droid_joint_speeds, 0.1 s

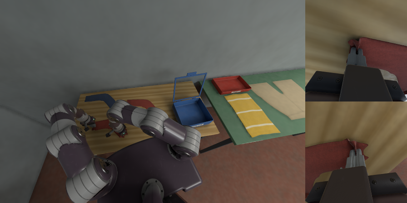R joints -48 65 24 73 0 19 110, 341 126 14, -1 -1 -100, -88 -48 1, 4. L joints 21 74 13 65 0 28 -26, 497 361 15, 0 0 -100, -9 -100 0, 4. Torso joints 842. Base. Camera 8 -22 886, 53 -19 -83, -33 -94 0

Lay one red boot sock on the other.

[0.00, 0.00, 0.00, 0.00, 0.00, 0.00, 0.00, 0.98, 0.00, 0.00, 0.00, 0.00, 0.00, 0.00, 0.00, 0.97, 0.000, 0.000, 0.000, 0.00]
